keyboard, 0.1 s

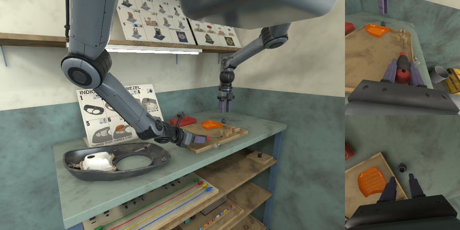R 326 275 1089, 0 100 0, 94 0 35, 35. L 117 324 762, 77 36 53, 57 -1 -82, 32. Base. Camera 1217, -1 26 96, 100 2 0

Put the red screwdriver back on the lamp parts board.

L> a1 f4 x2
